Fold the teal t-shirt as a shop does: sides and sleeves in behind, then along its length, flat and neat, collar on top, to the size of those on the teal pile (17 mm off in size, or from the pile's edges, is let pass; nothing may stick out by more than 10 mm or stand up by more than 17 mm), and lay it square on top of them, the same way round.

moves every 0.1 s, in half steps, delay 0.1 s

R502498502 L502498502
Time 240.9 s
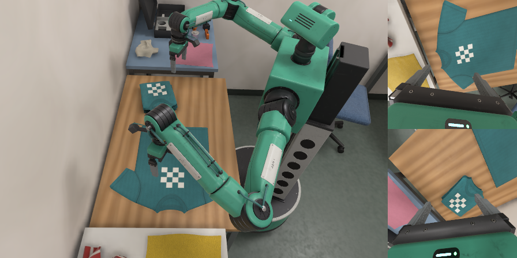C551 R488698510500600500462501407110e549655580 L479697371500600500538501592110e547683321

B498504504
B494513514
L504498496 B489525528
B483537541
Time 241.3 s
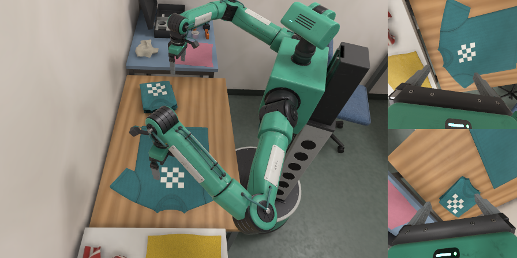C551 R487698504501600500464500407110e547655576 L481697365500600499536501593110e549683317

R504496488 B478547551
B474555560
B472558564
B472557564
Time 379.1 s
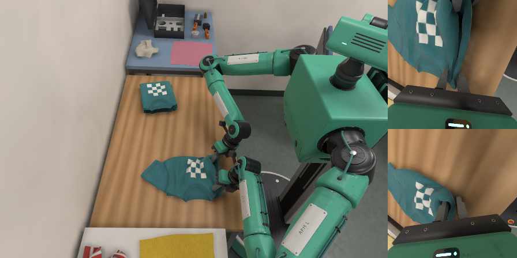C551 R532751409463593493578535552022e528692501 L532752372460591506591540502022e556692277

R524490501502494490500 L524490501500500490500
R528486501504492488503 L526484499500500488503
R526476501504492486503 L526478499500500486500
R524468501504490486500 L524468501500500486500
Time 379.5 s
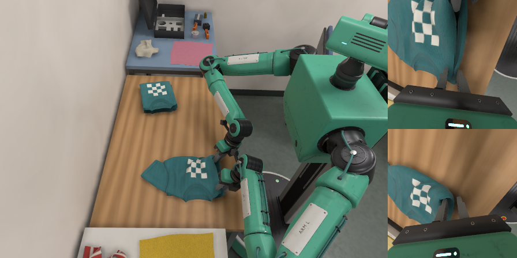C551 R537749409469595493578529555025e528692501 L536750372465594506594535502025e556691277

R520460501501490484500 L520460501499500484500
R516454501501490482500 L516454501499500482500
R508448502503490482500 L508450502501500482500
R500444502503488482500e490460504 L500446502499500482500
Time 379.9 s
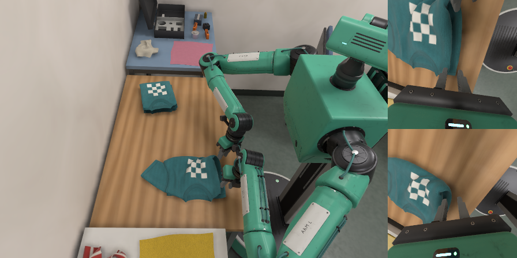C551 R541741409481598493577520561025e527688502 L540742372476597506597524502025e554686277

R492444500503486480500 L492444500499500480500
R486448500503484480500 L486448500499500480500
R488462500502486486500 L488462500500500486500
L496482500500500494500
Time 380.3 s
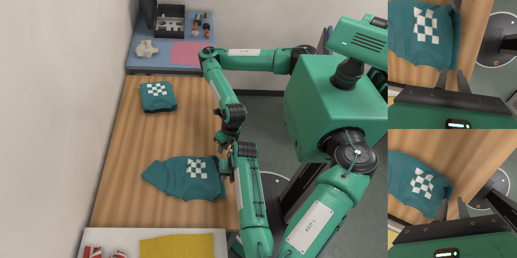C551 R539730409495600495572507569025e525681503 L538731372490599506600510502025e551679277

R502496502
hold
L502500502
R494498498500498500500 L500500500500496500500
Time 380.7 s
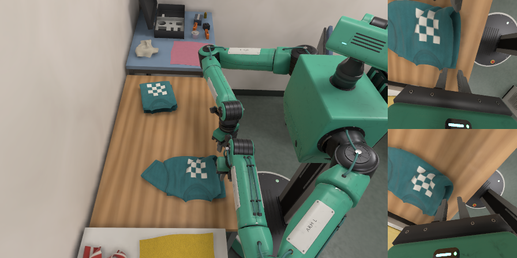C551 R538728409498600495570505571025e524679503 L537729372493600507600507502025e551678277

R482498497500494500500 L498500498502490498500
R466498491500490500500 L498498494502482498500
R454500488502488500503 L496500492502476496503e508496490
R445500486502486500500 L494500490504472496500
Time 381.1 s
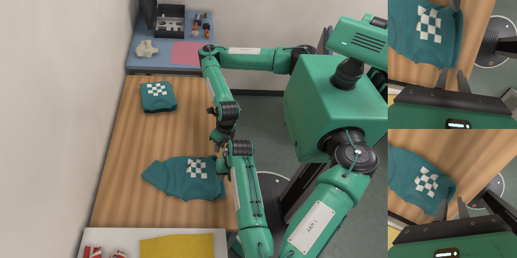C551 R534728408498600495567505574025e524679503 L537729371494600507599506509025e552678276

R439502484502484500500 L492502488504468496500
R435502482502482500500 L494502488504466496500
R437502482502482502503 L494502490504466496500
R441502482500482502500 L494504492506466496500
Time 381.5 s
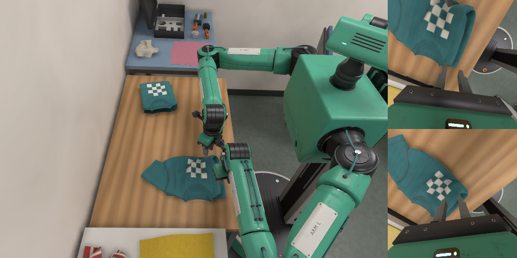C551 R522729405500600497559503581028e523677499 L535730368495600508595502531028e555678273

R443504482500482500500 L494506492506466494504
R443504482502482500500 L494506492504466494500
R443504482502482502504 L492504492504466496500
R445506482502484502500 L494504492504466496500
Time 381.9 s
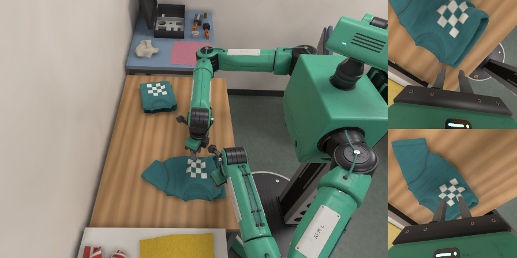C551 R509730400500600498547502588031e521676494 L533731366497599511585497553032e558680271

R447506482502484502500 L494506494504466496500
R449506480502482500500 L494508494504466496500
R451506480502482500500 L494508494504466496503
R451508480500482502500 L494508496504466494500
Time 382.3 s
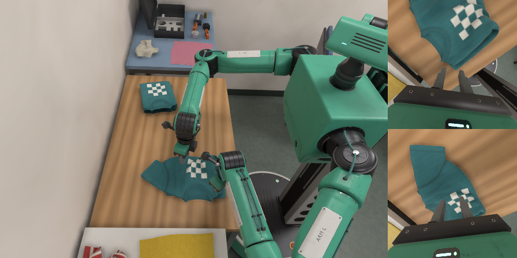C551 R498731396500600499536500593035e520675487 L532733364497599513569493572032e561681269

R453508480500484502500 L494508496506466494500e510500494
R455512480500484502500 L494510498506466496500
R455514478500484502500 L492510496504466496500
R455518480498482500500 L492514496504466496500
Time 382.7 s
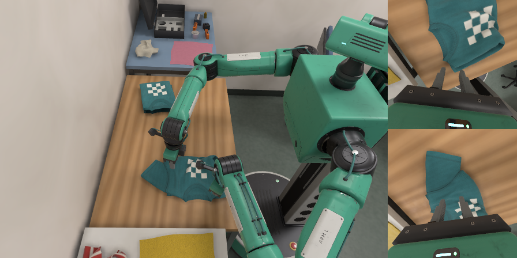C551 R488733392500600500526500597035e519675479 L530735363497599516551488585035e563682268

R457518479498482500500 L492514496504466496500
R459522477500482502500 L494516498504466496500
R461522477500484502500 L494516500504468496500
R463522477500484502500 L494518498504468496500
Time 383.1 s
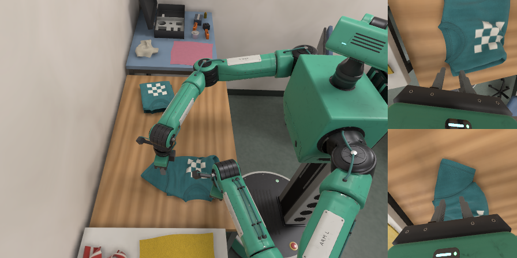C551 R478738386500600500511500599035e519676470 L528738362496598518525484595035e565684267

R465522479500484502500 L494518498504468496500
R473520483500486502500 L494514500504474496500
R480514487498490500500 L496510502504480498500
R488508494 L498506502502488500500
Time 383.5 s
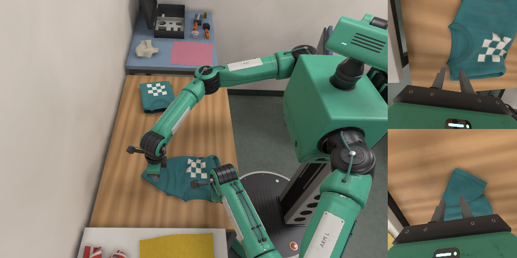C551 R470743381500600500500500600035e520678460 L526742361495598520503480598035e567686267

hold
R502498502500500502500
hold
hold
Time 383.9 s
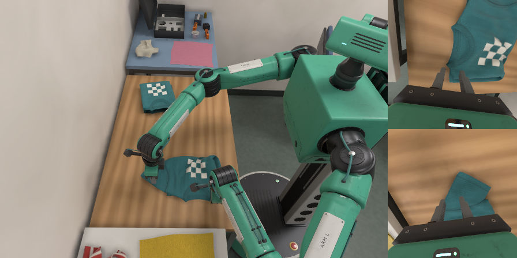C551 R468744380500600499498501600035e520678458 L526743361494598521498479598035e567687266

hold
hold
L502496504
hold
hold
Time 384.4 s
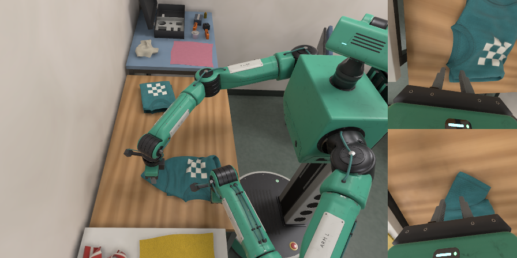C551 R468744380500600500498500600035e520678458 L526743361494598521498479598035e567687266

hold
R502502502 L500504502
R502508502 L500510502
R504516502 L500518504
R506522502 L500522504
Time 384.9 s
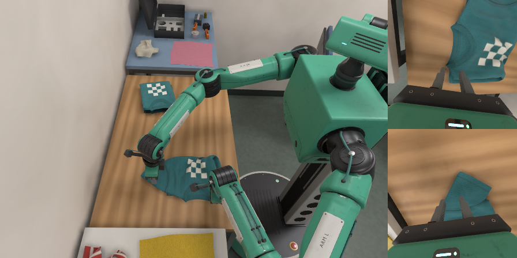C551 R468746380500600499498501600035e520679458 L526745361494598521498479598035e567687267

R506524504 L500524504
R506526504 L502526504
R506524502 L502526504
R506522502 L500524504
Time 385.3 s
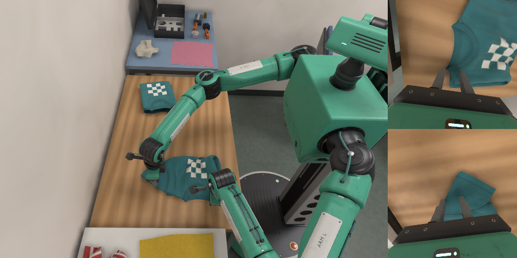C551 R469751380500600500498500600035e521681457 L525750362494598520498479598035e567690268

R506516502 L500516502
R506514504 L502512504e496500502
L502506504500500500497
R502502502
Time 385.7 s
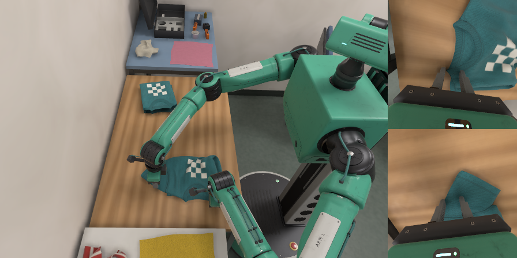C551 R470755380500600499498501600035e522684457 L525754362494598520498479598035e567691268

hold
hold
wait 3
R502502502500500500495 L500498500500500500497
R502502504
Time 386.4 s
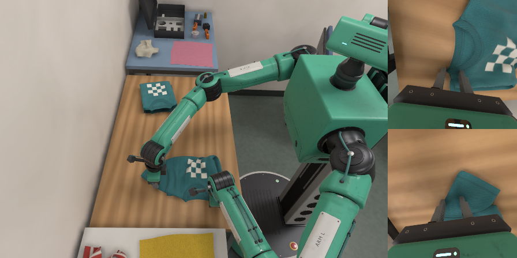C551 R470755380500600500498500600035e522684457 L525754362494598521498479598032e567691268

hold
hold
R502502504500500500495 L502498502500500500494
hold
